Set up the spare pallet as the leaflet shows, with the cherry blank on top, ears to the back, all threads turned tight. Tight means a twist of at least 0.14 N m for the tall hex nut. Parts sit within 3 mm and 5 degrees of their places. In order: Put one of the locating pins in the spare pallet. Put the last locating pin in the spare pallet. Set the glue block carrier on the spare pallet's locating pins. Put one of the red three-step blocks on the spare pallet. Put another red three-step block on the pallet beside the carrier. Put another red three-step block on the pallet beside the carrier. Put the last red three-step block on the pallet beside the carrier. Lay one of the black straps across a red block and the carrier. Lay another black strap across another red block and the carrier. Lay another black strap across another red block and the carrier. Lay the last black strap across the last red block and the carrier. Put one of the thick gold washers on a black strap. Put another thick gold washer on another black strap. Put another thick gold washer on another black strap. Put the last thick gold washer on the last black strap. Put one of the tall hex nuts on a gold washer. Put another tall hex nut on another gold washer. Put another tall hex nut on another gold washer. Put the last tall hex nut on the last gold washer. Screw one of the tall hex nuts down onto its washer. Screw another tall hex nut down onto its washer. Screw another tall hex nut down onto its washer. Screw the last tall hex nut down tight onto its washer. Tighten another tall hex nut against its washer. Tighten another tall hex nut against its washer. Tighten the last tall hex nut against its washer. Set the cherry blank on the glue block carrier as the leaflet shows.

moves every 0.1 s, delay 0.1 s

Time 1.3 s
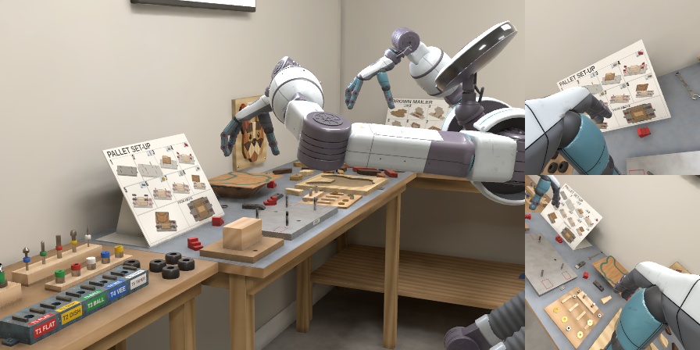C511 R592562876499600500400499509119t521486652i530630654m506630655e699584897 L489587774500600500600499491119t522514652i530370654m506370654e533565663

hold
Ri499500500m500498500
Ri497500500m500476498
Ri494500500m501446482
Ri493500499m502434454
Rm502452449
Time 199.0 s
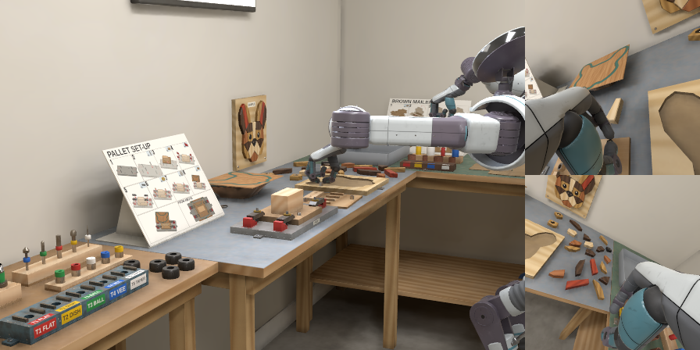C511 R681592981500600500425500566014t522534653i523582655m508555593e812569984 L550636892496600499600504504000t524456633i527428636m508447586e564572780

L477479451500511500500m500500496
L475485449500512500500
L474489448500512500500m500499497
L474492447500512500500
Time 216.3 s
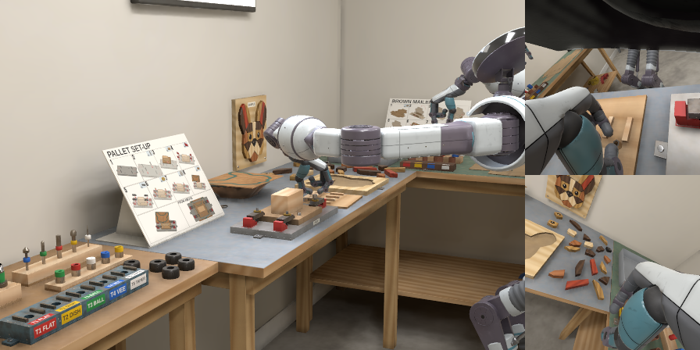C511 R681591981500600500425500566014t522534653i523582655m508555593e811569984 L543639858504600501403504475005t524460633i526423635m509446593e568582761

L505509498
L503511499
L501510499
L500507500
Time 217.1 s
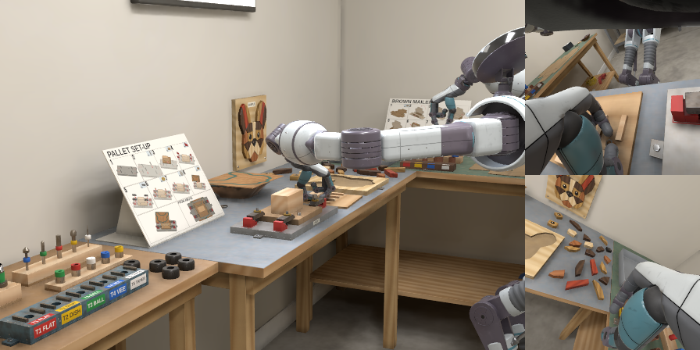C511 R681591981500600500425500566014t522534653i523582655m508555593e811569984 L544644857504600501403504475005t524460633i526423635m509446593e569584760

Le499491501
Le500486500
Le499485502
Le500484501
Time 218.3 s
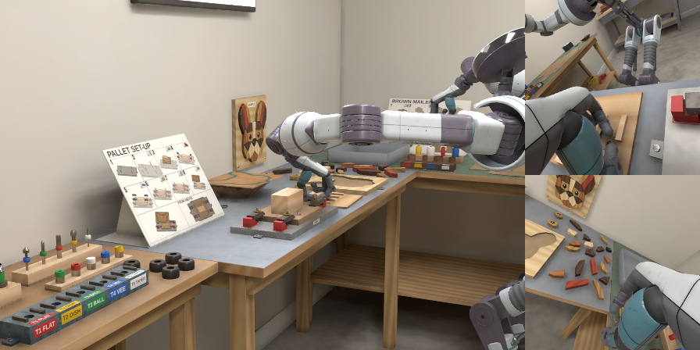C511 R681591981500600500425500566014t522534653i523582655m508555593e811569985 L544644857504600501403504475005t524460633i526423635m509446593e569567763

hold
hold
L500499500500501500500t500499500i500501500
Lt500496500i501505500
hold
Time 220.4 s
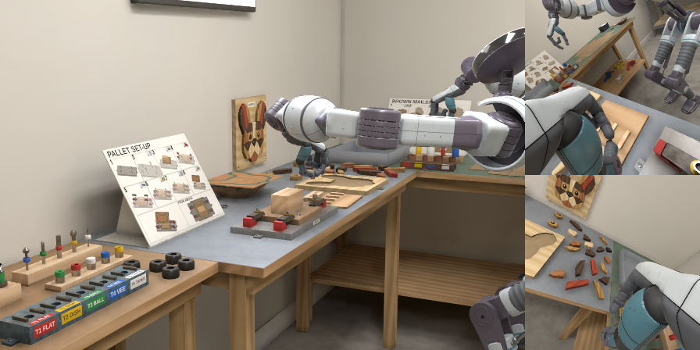C511 R681591981500600500425500566014t522534653i523582655m508555593e811570985 L540621843503600502419503442000t524457633i527429636m509446581e580568739

L488487457501465500500
L487489456500465500500m500499499
L487492456500465500500
L487493456501465500500
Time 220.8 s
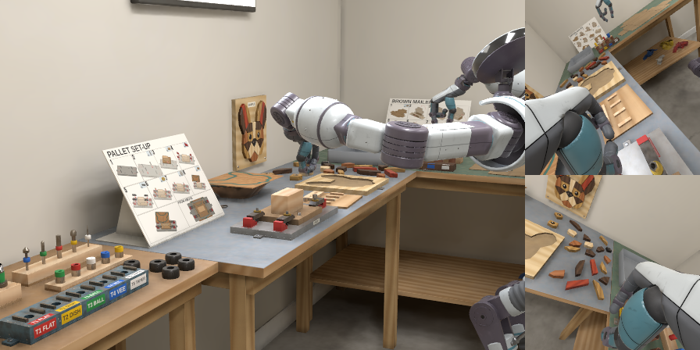C511 R681591981500600500425500566014t522534653i523582655m508555593e811570985 L534614824501600503463504407000t524457633i527429636m509445579e594577719

L487495456501465500500e537518467
L487497456500466501500
L487499456500466501500
L487501456500465501500
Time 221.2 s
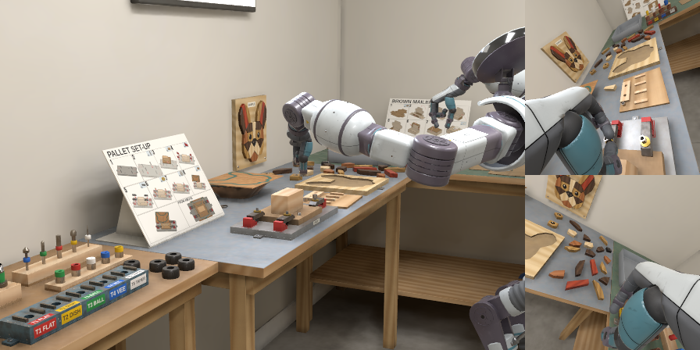C511 R681591981500600500425500566014t522534653i523582655m508555593e811569984 L529612808500600504507504400000t524457633i527429636m509445579e609585706

L487503456500465501500
L487506456500465500500e532512482
L487508456500465500500e529511485
L486513455500467501500e527509487
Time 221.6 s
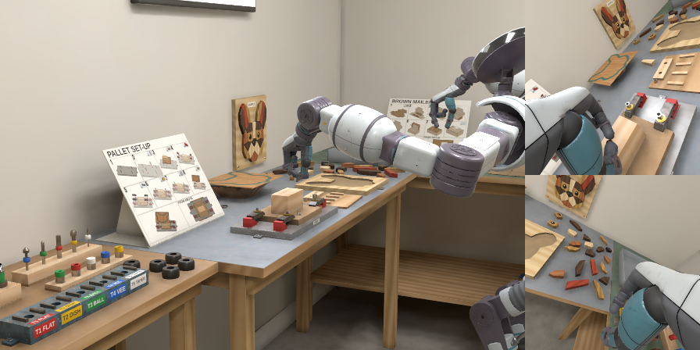C511 R681591981500600500425500566014t522534653i523582655m508555593e811570985 L523613787498600503559504419000t524457633i527429636m509445579e623590697

L486518455499470501500e524507489
L488527460499477500500
L490531470499486501500
L494528483499493501500
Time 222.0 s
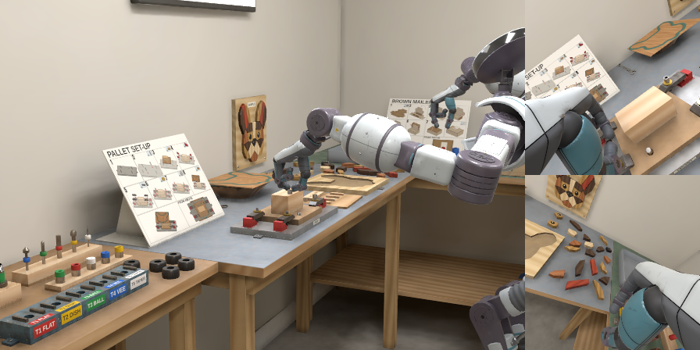C511 R681591981500600500425500566014t522534653i523582655m508555593e811570985 L518620769497600503587504451000t524457633i527429636m509445579e633593693

L498520493
L500510499
hold
hold
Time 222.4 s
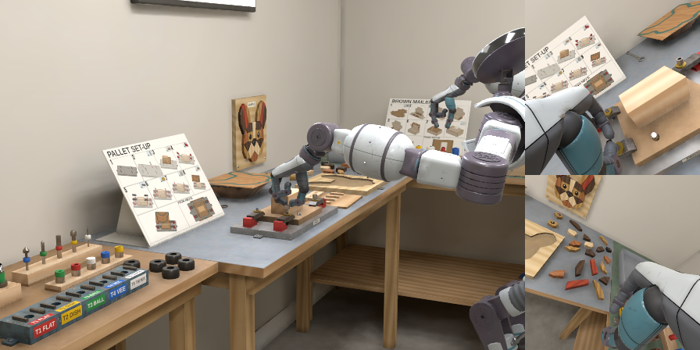C511 R681591981500600500425500566014t522534653i523582655m508555593e811570985 L516629764496600502590504457000t524457633i527429636m509445579e636593691

hold
L500501501
L500502502
L500503502
L500504501
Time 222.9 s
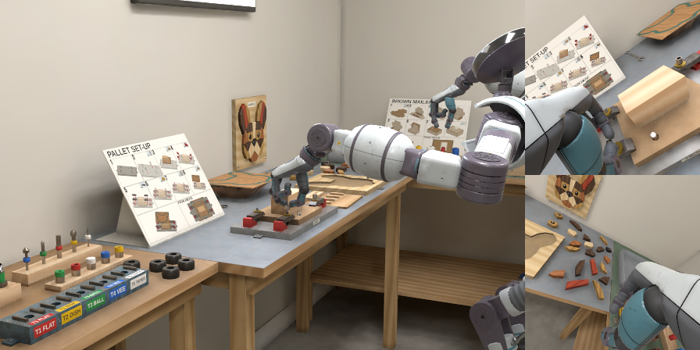C511 R681591981500600500425500566014t522534653i523582655m508555593e811570985 L516629764496600502590504457000t524457633i527429636m509445579e636593691

L500504501
L500503500e499504501
hold
L500501500
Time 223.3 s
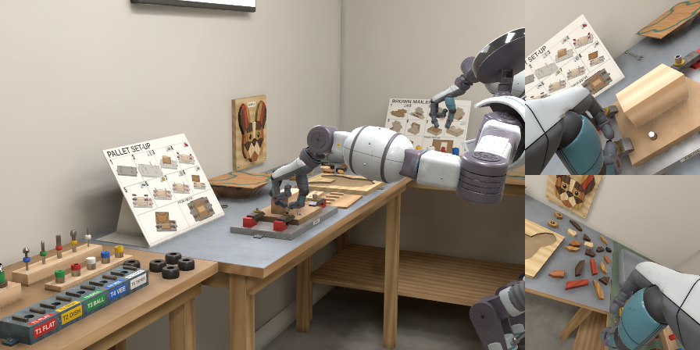C511 R681591981500600500425500566014t522534653i523582655m508555593e811570985 L516631765496600501590504456000t524457633i527429636m509445579e636593692

L500502500
hold
L500500500
hold
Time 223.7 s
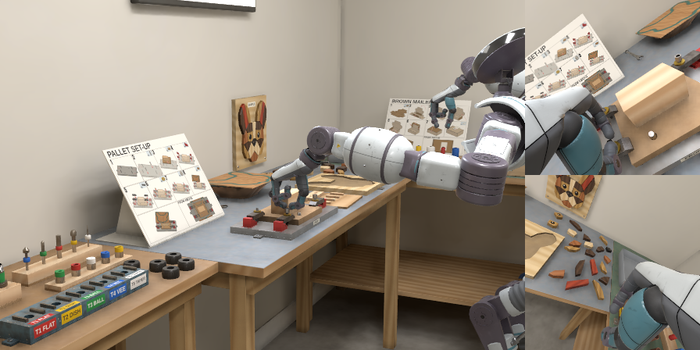C511 R681591981500600500425500566014t522534653i523582655m508555593e811570985 L516631765496600501590504457000t524456633i527428636m509445579e636594692

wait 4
L501500499
L502500499
hold
hold
L500500500
hold
hold
hold
L500500500
hold
hold
hold
L501500499t501497499i501505498
L502500499500501500500t500499500i500501500
Lt500501500i500499500
L501499499500500500500
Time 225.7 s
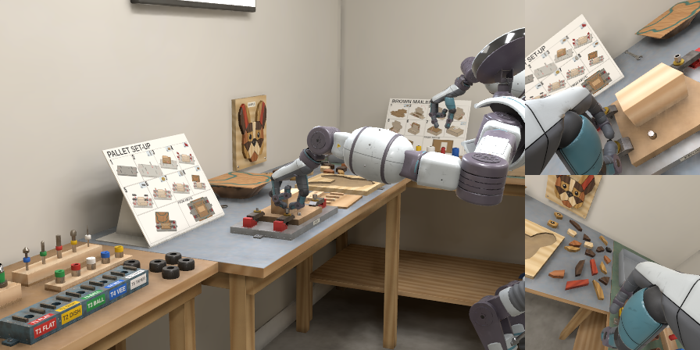C511 R681591981500600500425500566014t522534653i523582655m508555593e811570985 L516631765496600502590504456000t524455633i527428636m509445579e636594691

L501491500t500502500i500499499
L501482504500501500500t500502500i500499499
L504476517500506500500t500503500i499497499m500501502
L507475531500513500500m500501507e482497508
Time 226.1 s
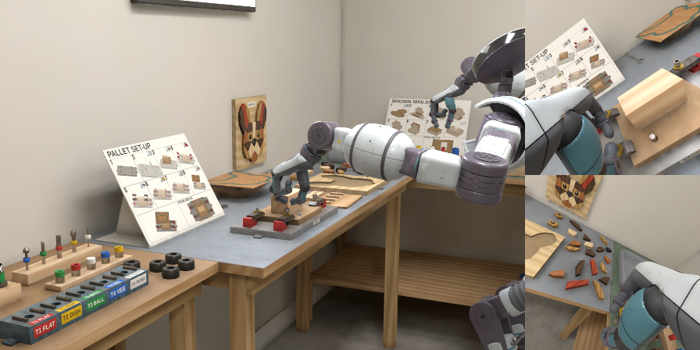C511 R681591981500600500425500566014t522534653i523582655m508555593e811570985 L517626766496600502589504455002t524458633i527426636m509445579e636593692

L508480540500523499500m500500507e479498509
L508486542500531499500m500500508e474497512
L507493538500535499500m500500507e473495513
L506495535500535500500m500500506e471492515
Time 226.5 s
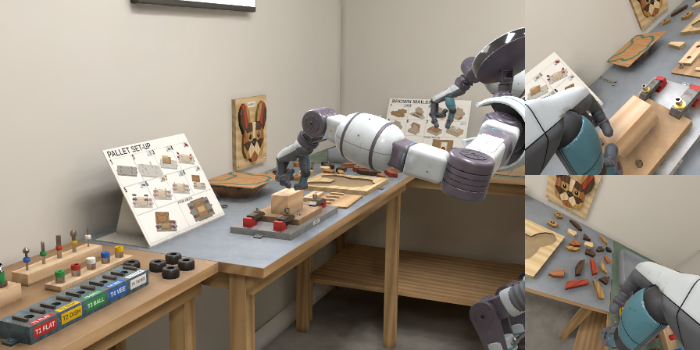C511 R681591981500600500425500566014t522534653i523582655m508555593e811570985 L520619782497600502568504427005t524460633i526423635m509446588e628592695

L506497533500535499500m500500503e469490517
L507497533500535499500m500500502e468489519
L506498533500535499500e467487521
L506499533500536499500e465484524
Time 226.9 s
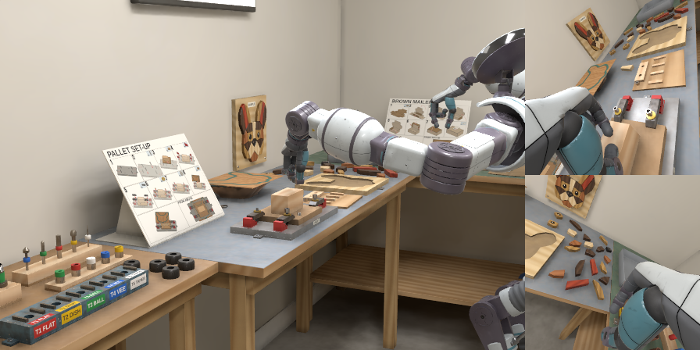C511 R681591981500600500425500566014t522534653i523582655m508555593e811570985 L523617795498600503525504403005t524460633i526423635m509446592e616588702

L506501533500536499500
L506501533500535499500
L506501533499535499500
L507502533499535499500
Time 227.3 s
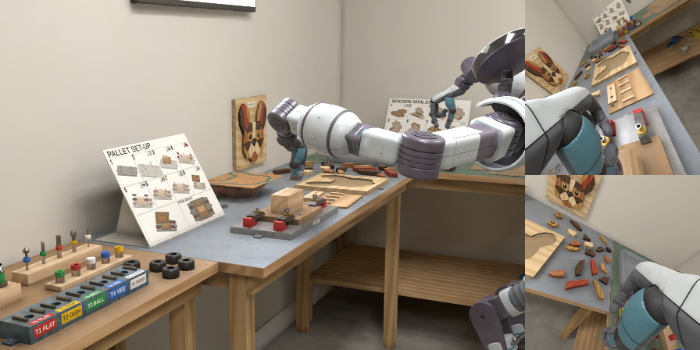C511 R681591981500600500425500566014t522534653i523582655m508555593e811570985 L526617809500600504474504403005t524460633i526423635m509446593e601582712

L507503534499535499500
L506503534500535499500e466483542
L506504533499535500500e468483544
L507504533499535500500e471484545
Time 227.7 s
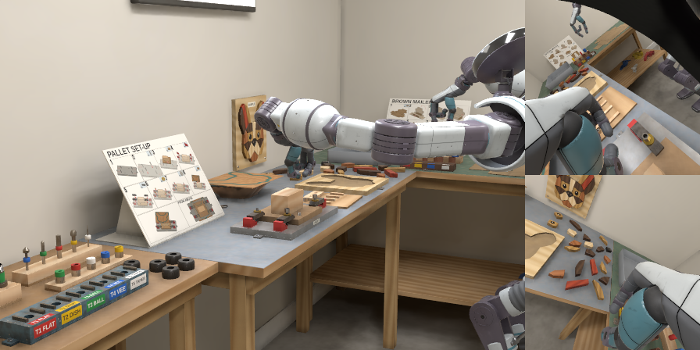C511 R681591981500600500425500566014t522534653i523582655m508555593e811570985 L529618822502600504430504428005t524460633i526423635m509446593e587575728

L508506533499535500500e472486547
L507506533499535499500
L506507533499535500500
L506508533499534500500
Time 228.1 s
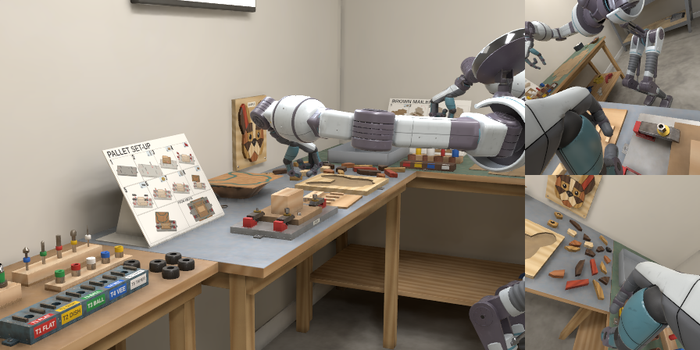C511 R681591981500600500425500566014t522534653i523582655m508555593e811570985 L532620836504600502404504471005t524460633i526423635m509446593e575569747

L507509532499534500500e481494549
L507511532499535500500e483494549
L508515535499535501500e487496549
L509520537499533501500e488496548
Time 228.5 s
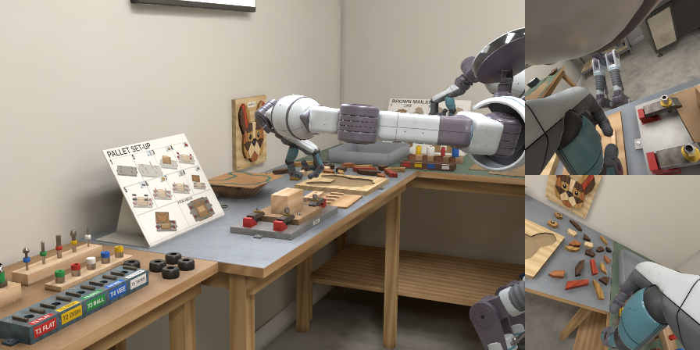C511 R681591981500600500425500566014t522534653i523582655m508555593e811570985 L534624849504600500402504521005t524460633i526423635m509446593e567567767

L508527534499527500500e491492543
L506532527500518500500e494495535
L503528516500509501500
L501520505500503501500
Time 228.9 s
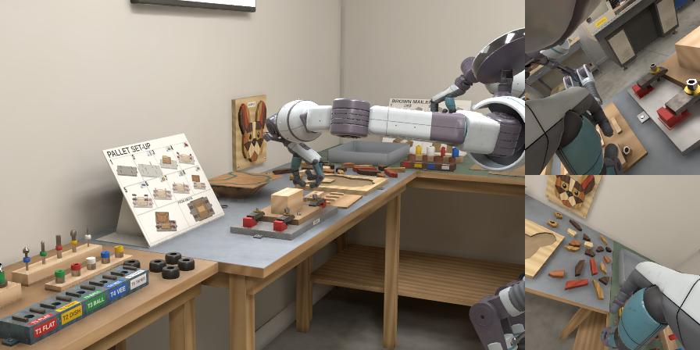C511 R681591981500600500425500566014t522534653i523582655m508555593e811570985 L537636862504600498415505552005t524460633i526423635m509446593e563565785

L500509500
hold
hold
hold
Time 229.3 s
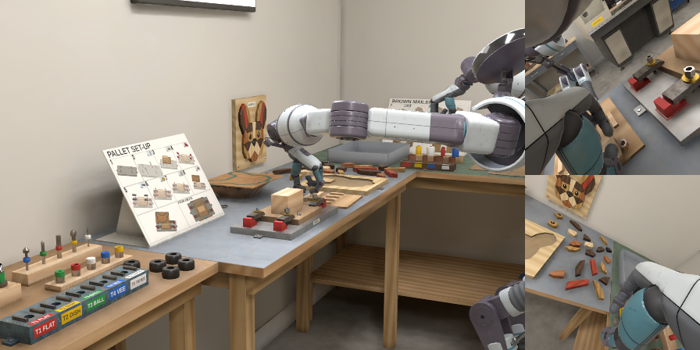C511 R681591981500600500425500566014t522534653i523582655m508555593e811570985 L537639862503600497416504553005t524460633i526423635m509446593e563567787

L496503495
L492507490
L492510490
L495510494
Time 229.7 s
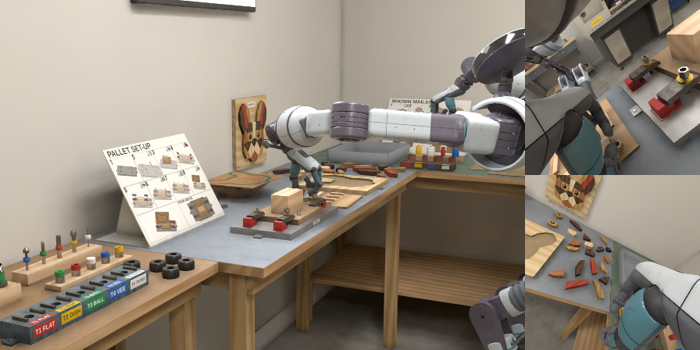C511 R681591981500600500425500566014t522534653i523582655m508555593e811570985 L535641860503600497415504553005t524460633i526423635m509446593e563567786

L498508498
L500506500
L500503500
hold
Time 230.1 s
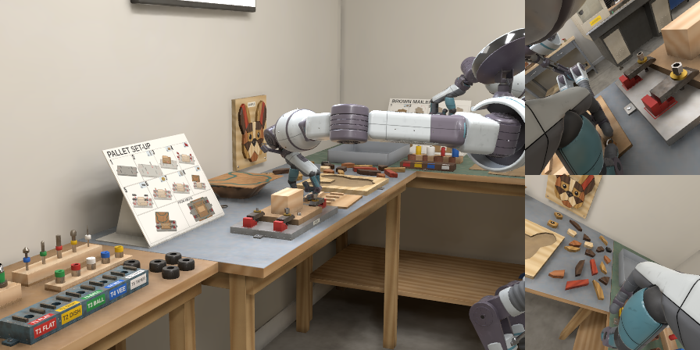C511 R681591981500600500425500566014t522534653i523582655m508555593e811570985 L535644859503600497415504553005t524460633i526423635m509446593e563569785

hold
hold
Lt500499500i500502500
Lt500495500i501505500
hold
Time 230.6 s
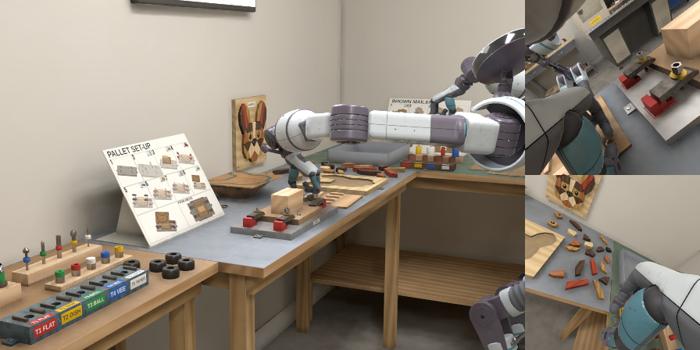C511 R681591981500600500425500566014t522534653i523582655m508555593e811570985 L534644859503600497415504553004t524459633i526424635m509446593e563569785

Li501505500
Lt500497500i500505500
Lt500501500i500502499
Lt500498498i500503497m500500497
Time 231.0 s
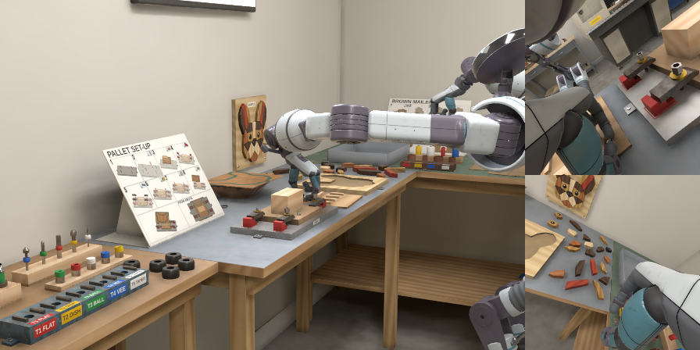C511 R681591981500600500425500566014t522534653i523582655m508555593e811570985 L535644859503600497415504553000t524456634i527428636m509446593e563569785

Lt501496497i501505496m500501496
L500497500e501495499
L500492500t501494498i501505498m500500496e501492500
L500484499500499500500m500500496
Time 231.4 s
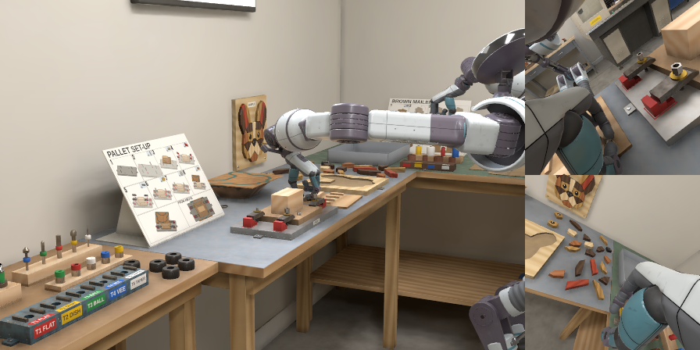C511 R681591981500600500425500566014t522534653i523582655m508555593e811570985 L534643859503600498415504553000t524457633i527429635m509447589e563569785

L499476497500497500500m500500496
L493467486500488500500m500500496
L488462475500477500500e507491471
L485467469501469500500m500500496e508494464
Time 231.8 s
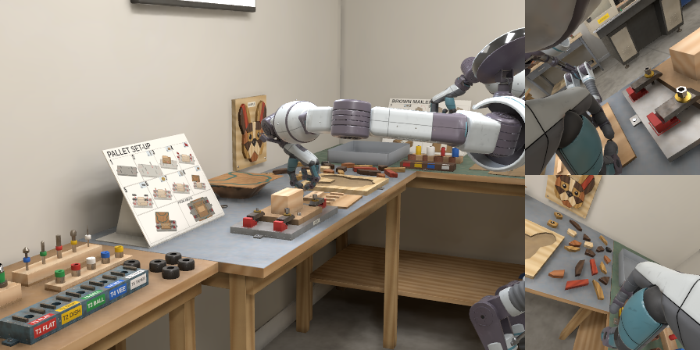C511 R681591981500600500425500566014t522534653i523582655m508555593e811570985 L533634857503600498412504547000t524456633i527428636m509446584e564565782

L485476469501465500500e510498461
L485484470500464499500e511500462
L486488472500464499500m500499498e513504460
L486490472501464500500e514504459
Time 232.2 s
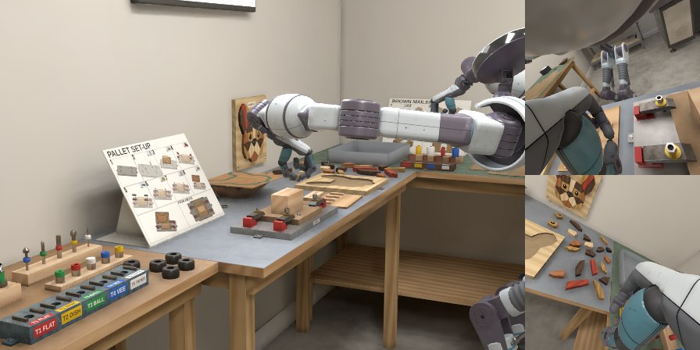C511 R681591981500600500425500566014t522534653i523582655m508555593e811570985 L527623843504600499400504495000t524456633i527428636m509446580e568564766

L486491470501463500500
L486492470501463500500
L486493470501464500500
L485494470501464501500
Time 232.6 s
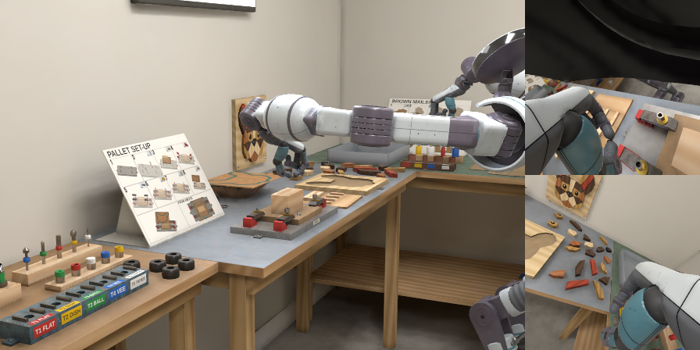C511 R681591981500600500425500566014t522534653i523582655m508555593e811570985 L521619831504600502417504445000t524456633i527428636m509445579e574567749

L485495470501464501500
L486496470501464500500
L486497470501464500500
L486498470500463501500
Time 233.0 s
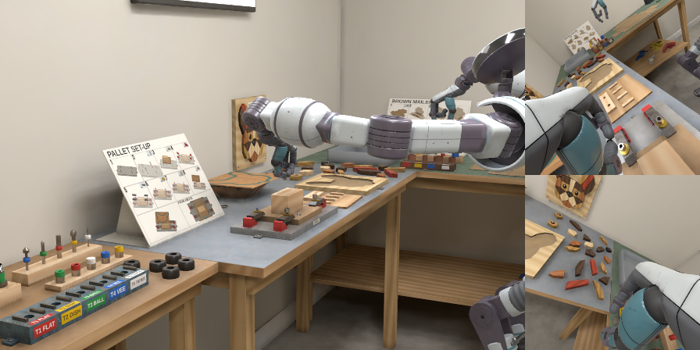C511 R681591981500600500425500566014t522534653i523582655m508555593e811570985 L515617819503600503455504411000t524456633i527428636m509445579e584572732

L486498470500463501500
L486499470501464501500
L486500470501464501500
L486502470500464501500
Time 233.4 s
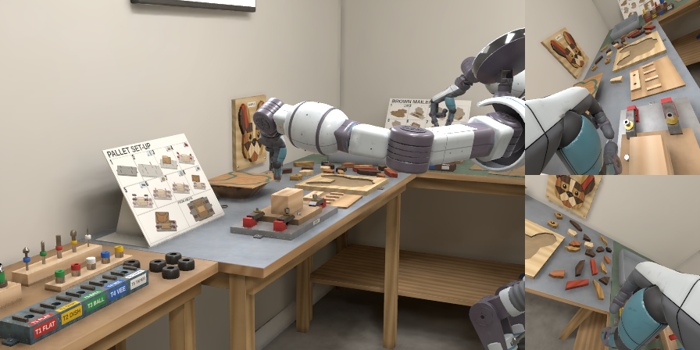C511 R681591981500600500425500566014t522534653i523582655m508555593e811570985 L509617807501600504506504400000t524456633i527428636m509445579e595579718

L486502470500464501500
L486503471500464502500
L486504470500463502500
L484506468499463501500
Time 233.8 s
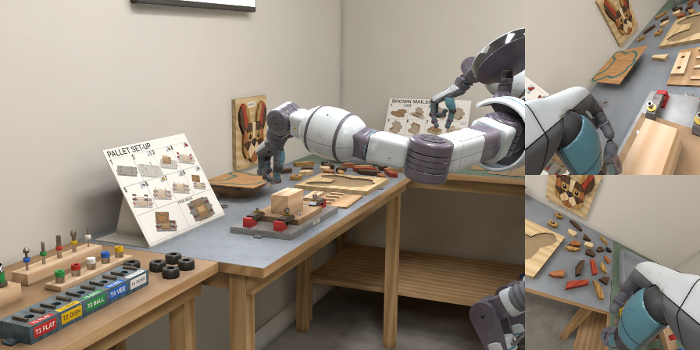C511 R681591981500600500425500566014t522534653i523582655m508555593e811570985 L503618794499600504555504417000t524456633i527428636m509445579e606584709

L483510466499465501500
L482516465499471501500
L483523466499478501500
L488523477499488501500e507504496
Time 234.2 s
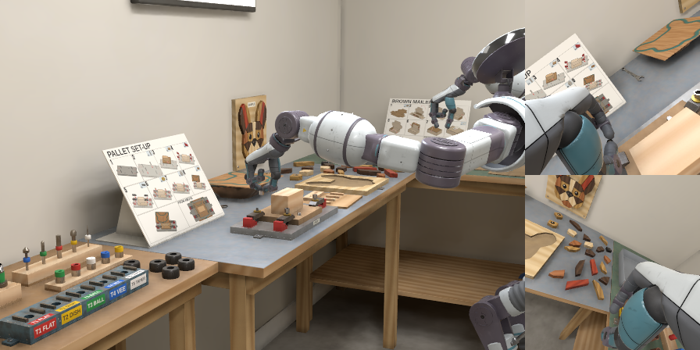C511 R681591981500600500425500566014t522534653i523582655m508555593e811570985 L497622782497600503585504447000t524456633i527428636m509445579e612585704

L495519490e504505498
L499511498
hold
hold
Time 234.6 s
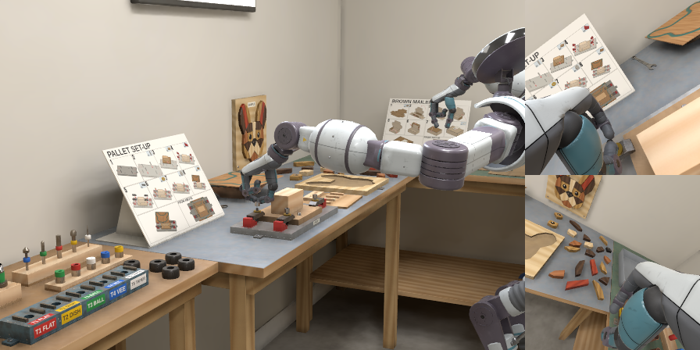C511 R681591981500600500425500566014t522534653i523582655m508555593e811570985 L494629776497600502590504456000t524456633i527428636m509445579e614587703

hold
hold
L500502500
L500503500
L500503500
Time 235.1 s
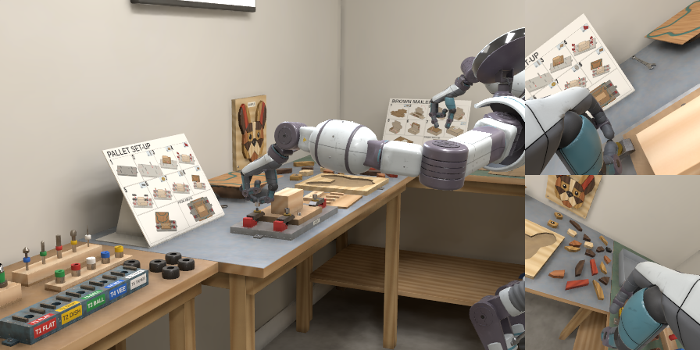C511 R681591981500600500425500566014t522534653i523582655m508555593e811570985 L494629776496600502590504456000t524456633i527428636m509445579e614587703

L500503500
hold
L500502500
L500502500
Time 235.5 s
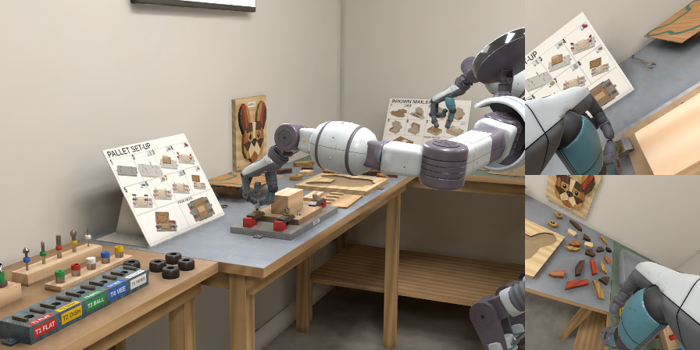C511 R681591981500600500425500566014t522534653i523582655m508555593e811570985 L494630776496600502590504456000t524456633i527428636m509445579e614586703

L500503500
hold
L500502500
L500502500
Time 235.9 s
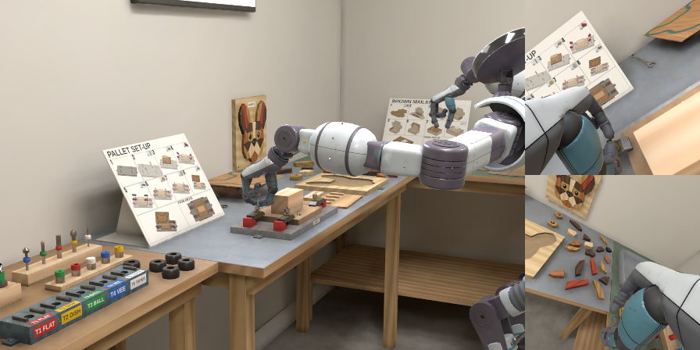C511 R681591981500600500425500566014t522534653i523582655m508555593e811570985 L494631776496600501590504456000t524456633i527428636m509445579e614586703

L500503500
L500500500
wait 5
Lt500496498i501505498m500499500
Lt500499499i500502499
Lt500501500i500499500m500501500
L500499500m500501500
L500492500t500501500i500498500
L500484500t500504500i499496500m500500505
L500481500t500503500m500500507
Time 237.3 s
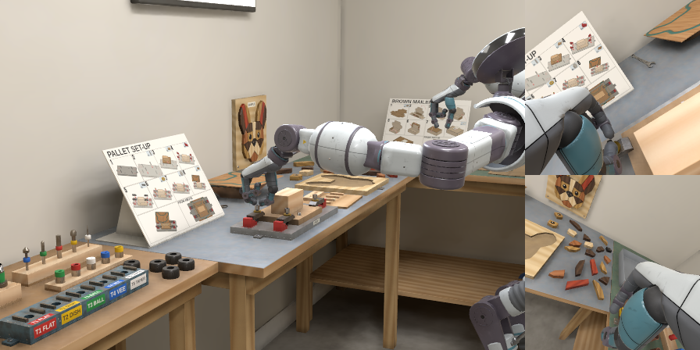C511 R681591981500600500425500566014t522534653i523582655m508555593e811570985 L494630776496600502590504456000t524457633i527427636m509446579e614586703

L500484500m500501509
L500491500m500500508
Lm500500506
Lm500499504
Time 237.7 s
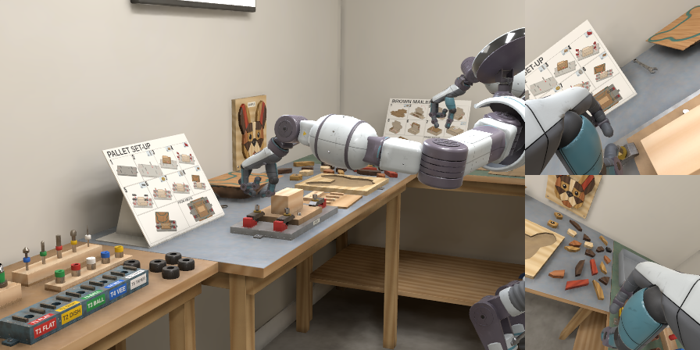C511 R681591981500600500425500566014t522534653i523582655m508555593e811570985 L494624776496600502590504456004t524460633i526424636m509446589e614586703

hold
hold
Lt501504505i499494506
Lt500517516i496478517
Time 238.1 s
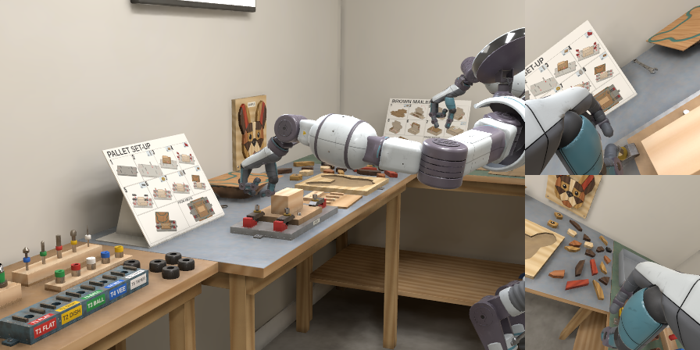C511 R681591981500600500425500566014t522534653i523582655m508555593e811570985 L494624776496600501590504456005t524460633i526423636m509446592e613586703

Lt501538520i495459518
Lt498543513i497460509
Lt498534503i500471499
Lt497519498
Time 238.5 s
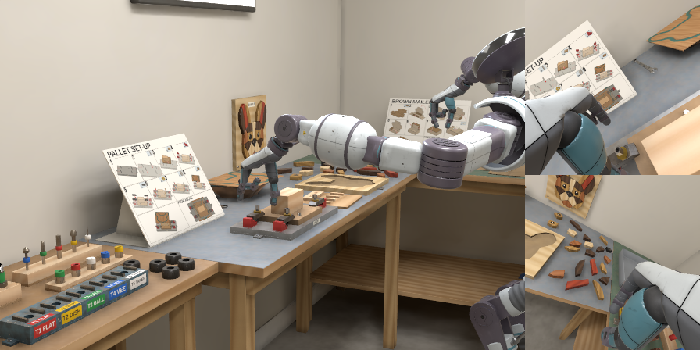C511 R681591981500600500425500566014t522534653i523582655m508555593e811570985 L494624776496600501590504456068t524501654i521379655m509446592e613586703

hold
hold
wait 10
L500497499499499498500t500494502i499509502
L500494498498499497500t500490502i499512502
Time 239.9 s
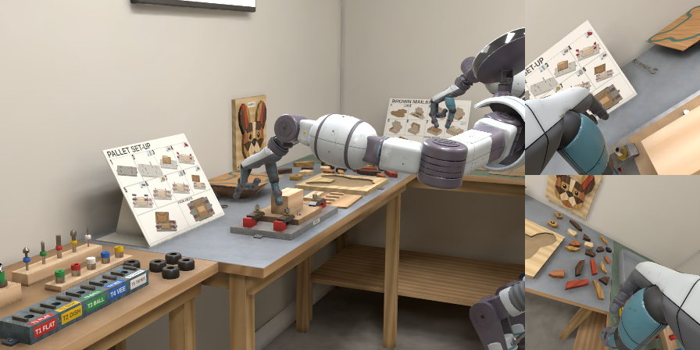C511 R681591981500600500425500566014t522534653i523582655m508555593e811570985 L494624776497600501590504456085t521514652i522371653m509446592e613586703

L499497498499500497500t500488501i500514501
L499502499t500488500i500511500
Lt500491499i500510500
Lt500491500i500510500
